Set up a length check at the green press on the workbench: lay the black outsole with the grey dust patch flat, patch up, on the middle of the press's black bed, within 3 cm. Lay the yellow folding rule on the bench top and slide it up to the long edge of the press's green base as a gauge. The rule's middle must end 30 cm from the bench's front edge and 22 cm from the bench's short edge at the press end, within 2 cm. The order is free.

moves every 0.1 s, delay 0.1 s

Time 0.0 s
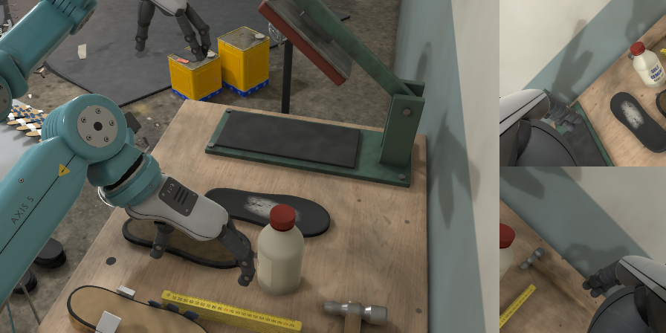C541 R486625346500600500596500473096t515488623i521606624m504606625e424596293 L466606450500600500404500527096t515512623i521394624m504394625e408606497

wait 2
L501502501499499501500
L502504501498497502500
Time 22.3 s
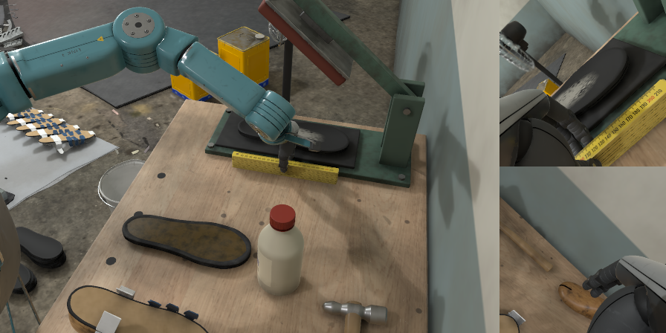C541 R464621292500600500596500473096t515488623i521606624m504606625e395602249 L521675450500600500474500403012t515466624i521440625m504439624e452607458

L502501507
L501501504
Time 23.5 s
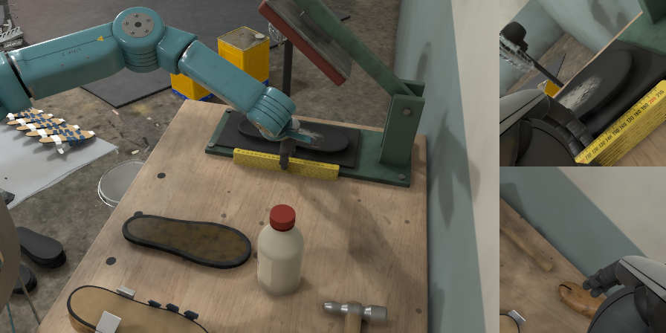C541 R464621292500600500596500473096t515488623i521606624m504606625e395602249 L522675452500600500474500403018t515471624i521437625m504437623e452607459

L499500500t501501499m499497501
L495493501
L490485502m499497502
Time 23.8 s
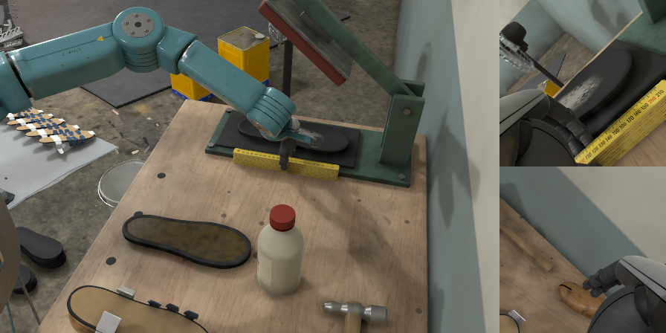C541 R464621292500600500596500473096t515488623i521606624m504606625e395602249 L521674452500600500474500403019t515471624i521437625m504436624e451606460

L488481502t500500501i500499501m500499501
L488483501t500500501i500498500m501500500
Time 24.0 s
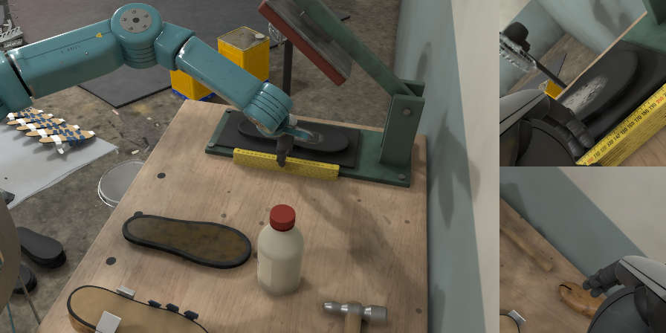C541 R464621292500600500596500473096t515488623i521606624m504606625e395602249 L519671453500600500474500403021t516471623i521436625m503434625e449604463

L493490500t500501501m501500500
Li500499500
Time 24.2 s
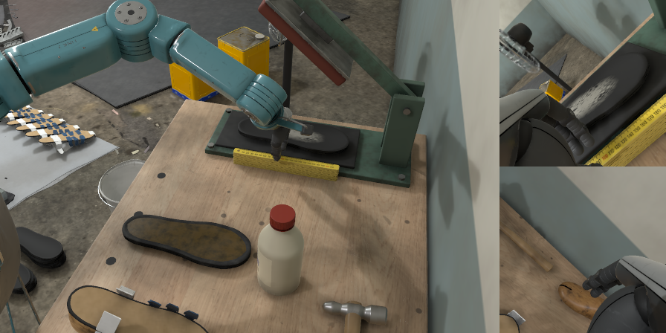C541 R464621292500600500596500473096t515488623i521606624m504606625e395602249 L517667453500600500474500403021t516471624i521435625m504434625e448603465

hold
hold
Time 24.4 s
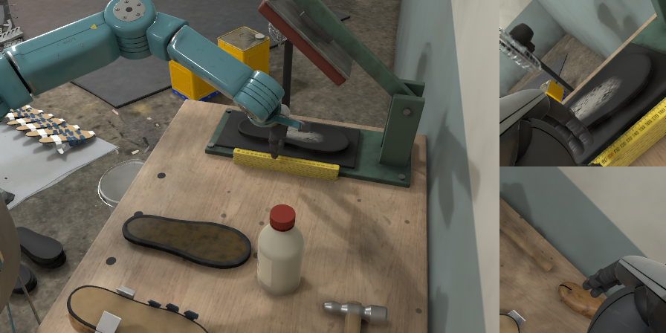C541 R464621292500600500596500473096t515488623i521606624m504606625e395602249 L516667453500600500474500403022t515472624i521434625m504434625e448603465

L492494499t500506500i500494500m500494500
L482486498t500512500i500488500m500488500e490490512
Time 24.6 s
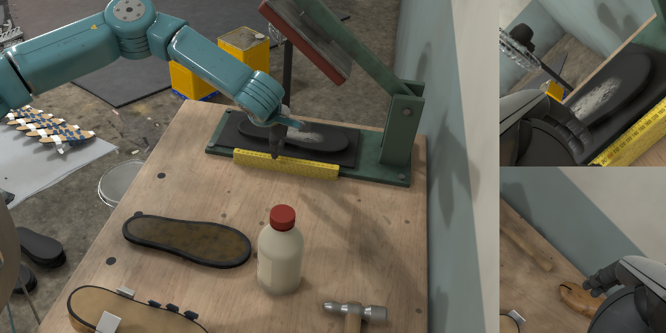C541 R464621292500600500596500473096t515488623i521606624m504606625e395602249 L515666453500600500474500403025t515473624i521433625m504433625e447603466

L470477497t500516500i500484500m500484500e484487519
L461471495t500518500i500483500m500483500e479488522
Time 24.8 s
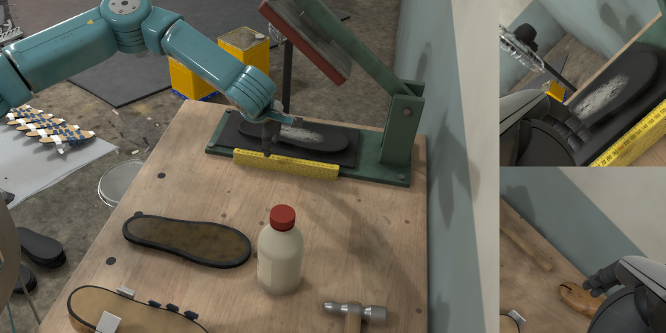C541 R464621292500600500596500473096t515488623i521606624m504606625e395602249 L509661452500600500474500403044t515483624i521423625m504423625e444600470

L458469495t500518500i500483500m500483500e478489522
L460471495i500488500m500488500
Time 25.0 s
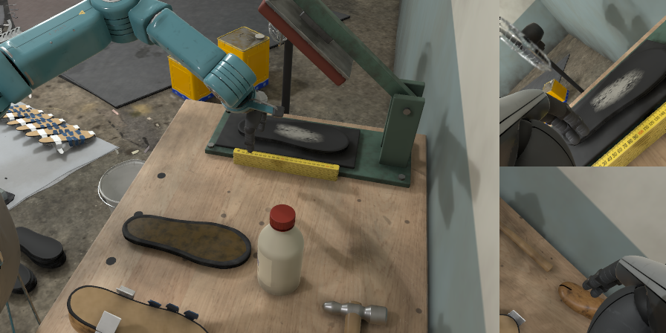C541 R464621292500600500596500473096t515488623i521606624m504606625e395602249 L500655451501600500474500403066t515494625i521412626m504412625e439598475

L468476496
L477483498
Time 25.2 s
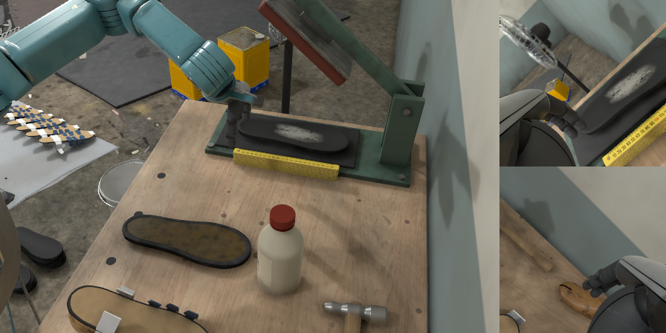C541 R464621292500600500596500473096t515488623i521606624m504606625e395602249 L493649450501600500474500403078t515500625i521406625m504406625e436597478

L489492499
L497498499
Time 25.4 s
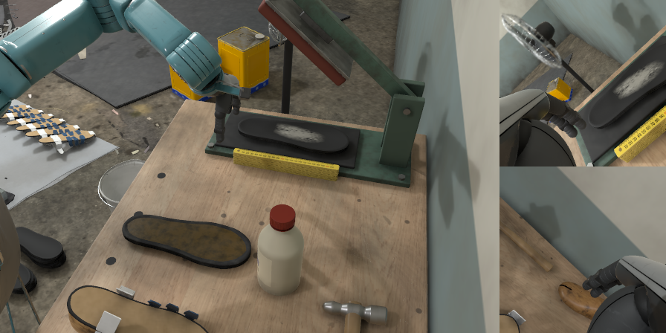C541 R464621292500600500596500473096t515488623i521606624m504606625e395602249 L490647450501600500474500403079t515501624i521406625m504406625e434597479

hold
hold
L507506502t500497500i500502500m500503500
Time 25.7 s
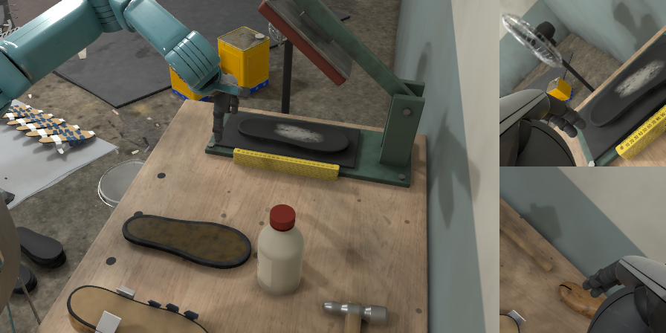C541 R464621292500600500596500473096t515488623i521606624m504606625e395602249 L490647450500600500474500403079t515501624i521406625m504406625e434596479

L515512503t500492500i500508500m500508500
L521515503t500488500i500512500m500512500
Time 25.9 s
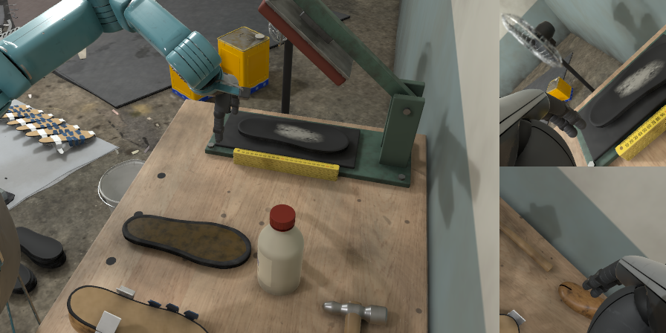C541 R464621292500600500596500473096t515488623i521606624m504606625e395602249 L492649450500600500474500403076t515499624i521407625m504408625e436597478

L522516503t500489500i500512500m500512500
L522517504t500489500i500512500m500512500
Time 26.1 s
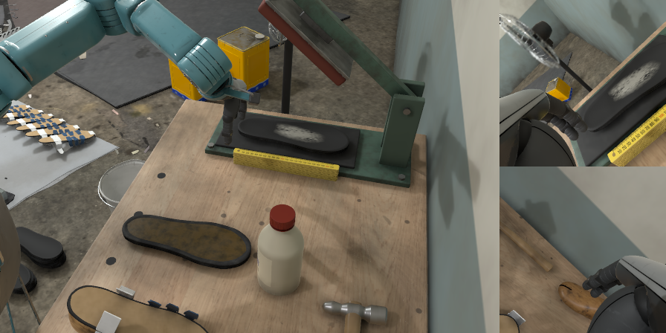C541 R464621292500600500596500473096t515488623i521606624m504606625e395602249 L496652451499600500475500403061t515492625i521416625m504416625e438598476

L522518504t500490500i500512500m500512500
L523518504t500490500i500505500m500505500
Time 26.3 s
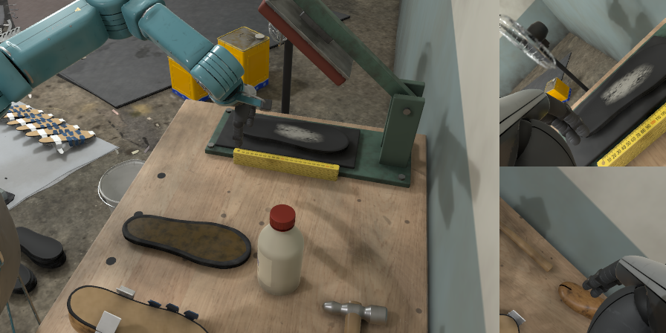C541 R464621292500600500596500473096t515488623i521606624m504606625e395602249 L501656452499600500475500403047t515485625i521423626m504423625e441599474

L522517504t500498500i500505500m500505500
L521516503t500497500e510503488
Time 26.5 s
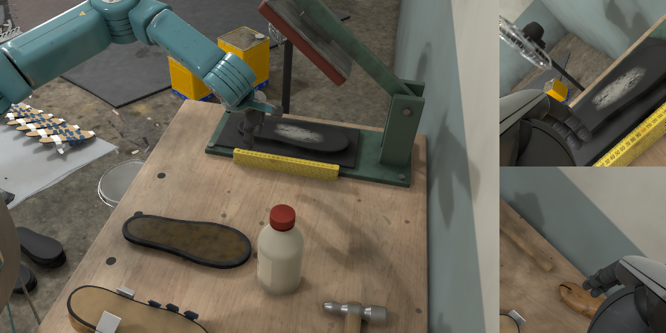C541 R464621292500600500596500473096t515488623i521606624m504606625e395602249 L506660453499600500475500403037t515480625i521427626m504427625e443601471

L519516503t500499500m500501500e510504488
L516515502t500492499i500505499m500503499e508505490
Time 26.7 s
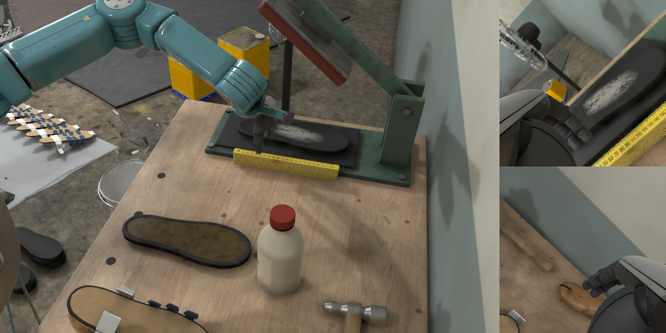C541 R464621292500600500596500473096t515488623i521606624m504606625e395602249 L510663453499600500475500403036t516480625i521429626m504429625e444601470

L512513502t500499500i500501500m500501500
L506507501t500499500i500499500
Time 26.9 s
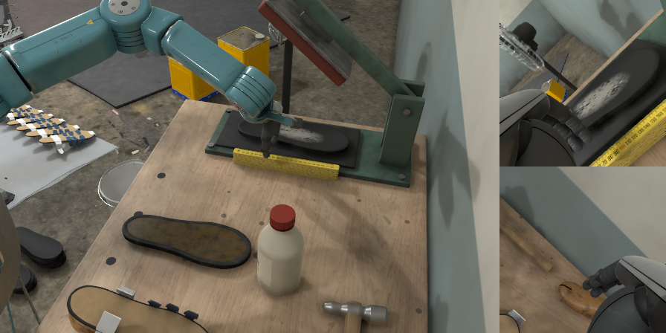C541 R464621292500600500596500473096t515488623i521606624m504606625e395602249 L514667454499600500474500403030t516476624i521432625m504430625e447602466

Lm500499500
hold
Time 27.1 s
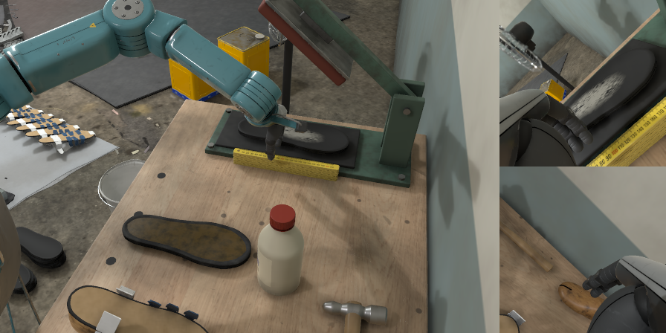C541 R464621292500600500596500473096t515488623i521606624m504606625e395602249 L515668454500600500474500403031t515476624i521430625m504430625e447603466

hold
L500506500t500497500i500503500m500503500
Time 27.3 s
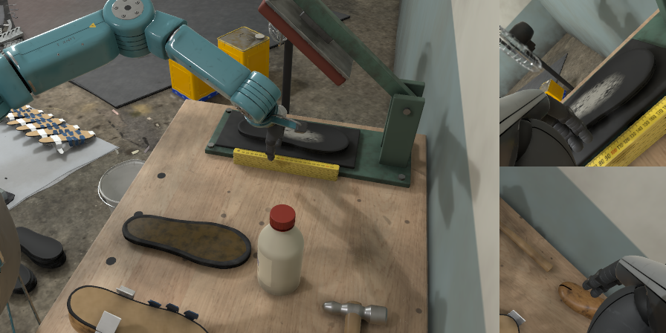C541 R464621292500600500596500473096t515488623i521606624m504606625e395602249 L515668454500600500474500403031t515476624i521430625m504430625e447603466

L500512500t500495500i500505500m500504500
L500514500t500495500i500505500m500504500
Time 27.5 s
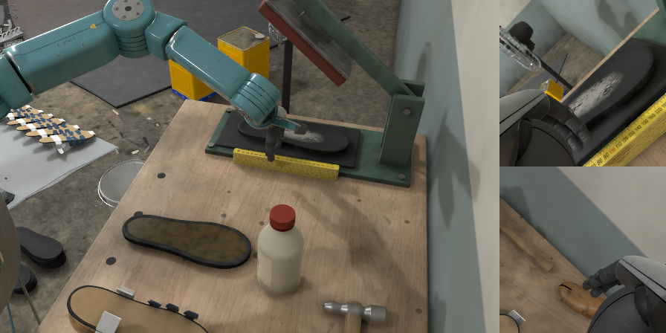C541 R464621292500600500596500473096t515488623i521606624m504606625e395602249 L515670454500600500474500403027t516474624i521432625m504432625e448604466

L500512500t500495500i500505500m500505500
L500507500t500496500i500505500m500504500
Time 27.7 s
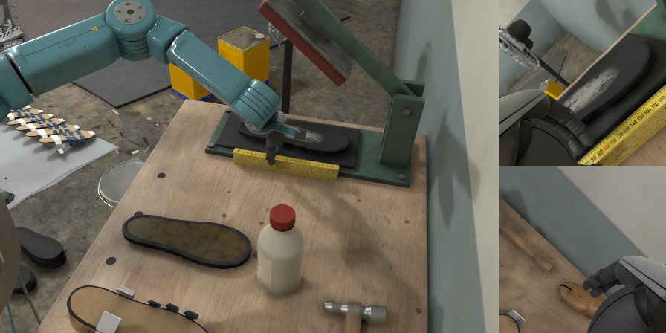C541 R464621292500600500596500473096t515488623i521606624m504606625e395602249 L515673454500600500474500403021t516471624i521435625m504435625e448605466

Lt499496500i500505500m500505500
L500501500t499496500i500505500m500505500
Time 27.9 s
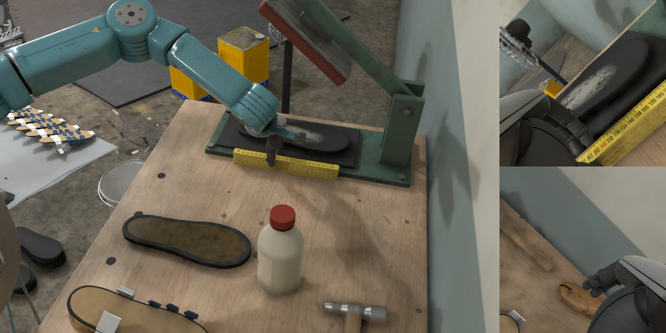C541 R464621292500600500596500473096t515488623i521606624m504606625e395602249 L515674454500600500474500403017t516469624i521438625m504437625e448605466

Lt499500500i500506500m500505500
Lt500497499i500503499m500501500
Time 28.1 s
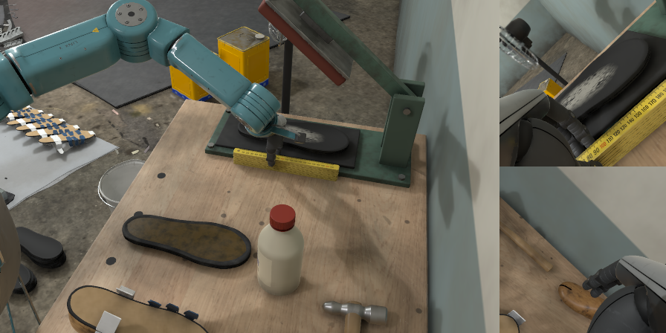C541 R464621292500600500596500473096t515488623i521606624m504606625e395602249 L515674454500600500474500403014t515469625i521440626m504440626e448605466

Lt501489497i500506498m500501499
L497500501t502481494i499509496m500503498
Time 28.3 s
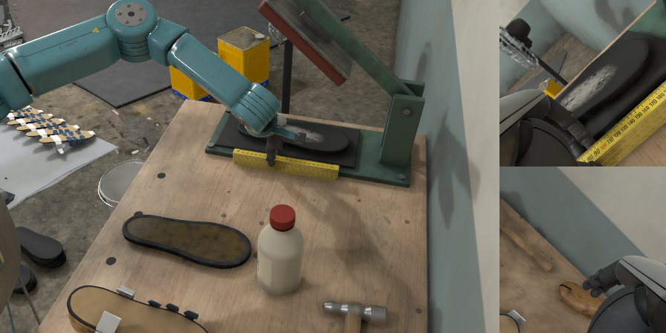C541 R464621292500600500596500473096t515488623i521606624m504606625e395602249 L515674454500600500474500403014t515469625i521441626m504440625e448605466

L494500502t502480494i499511496m500505498
L493500503i499512495m500506497
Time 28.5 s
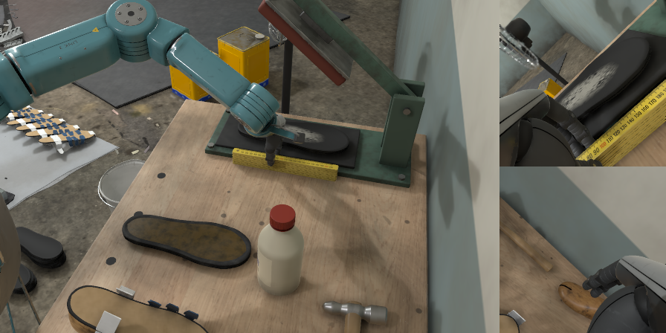C541 R464621292500600500596500473096t515488623i521606624m504606625e395602249 L514674454500600500474500403012t515467624i521440626m504439625e447605467

L493500502
Lt502482494
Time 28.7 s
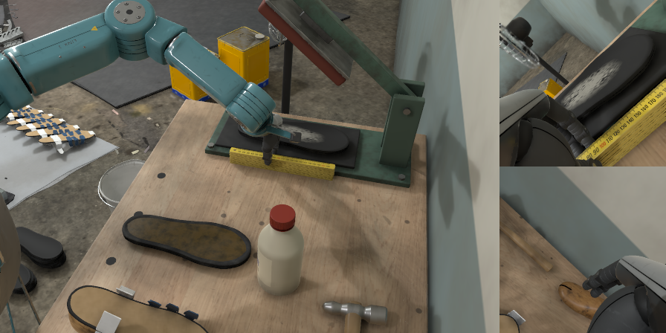C541 R464621292500600500596500473096t515488623i521606624m504606625e395602249 L512674454500600500474500403012t515467624i521441625m504440625e447605467

L499500501
hold
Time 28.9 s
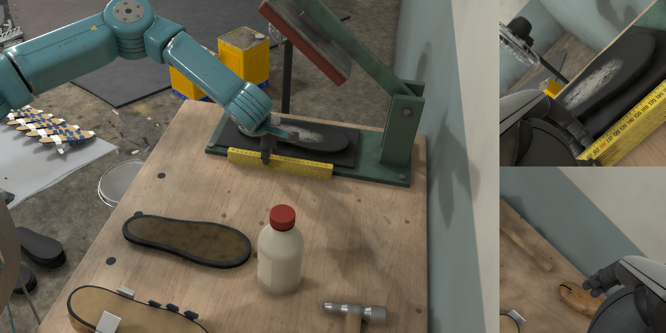C541 R464621292500600500596500473096t515488623i521606624m504606625e395602249 L512674455500600500474500403012t515467624i521441625m504440625e446605468

hold
Lt501490497i500506498m500503499
Lt500499500i500500501m500501500
Lt500501500i500499500m500499500
Lt500501500i500498500m500498500
Lt500501499i500498499m500497499
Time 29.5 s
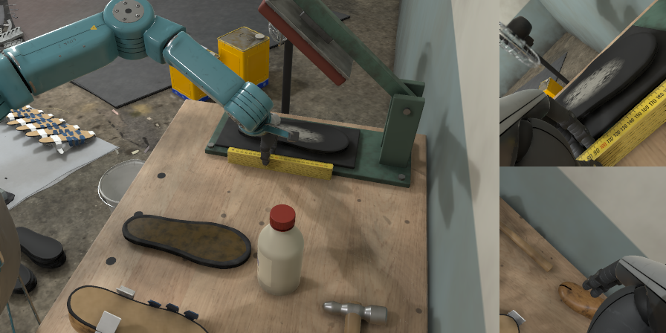C541 R464621292500600500596500473096t515488623i521606624m504606625e395602249 L512674455500600500474500403015t515469625i521440626m504439625e446605468

Lt500502500i500497500m500497500
Lt500504500i500497500m500497500
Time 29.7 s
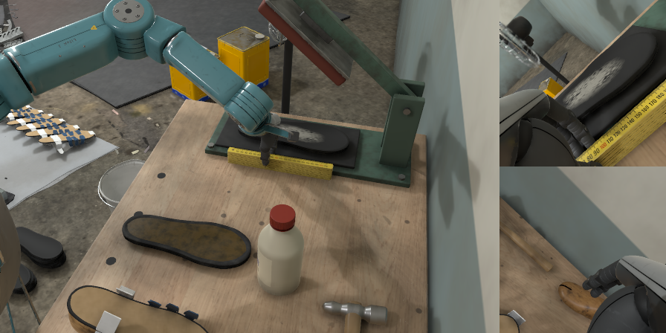C541 R464621292500600500596500473096t515488623i521606624m504606625e395602249 L512674455500600500474500403016t515470625i521439625m503438625e446605468

Lt500503500
Li500498500
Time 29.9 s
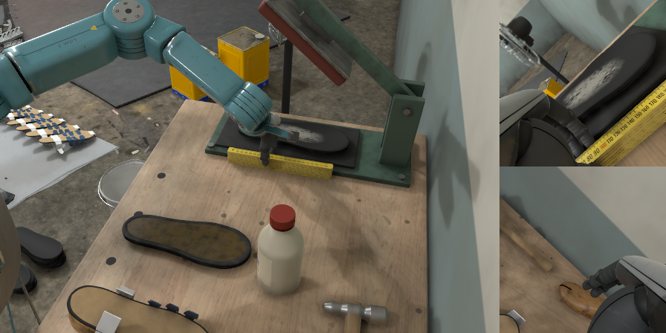C541 R464621292500600500596500473096t515488623i521606624m504606625e395602249 L512674455500600500474500403021t515472625i521436625m503436625e446605468

Li500498500
L497495500t500499500m501499501
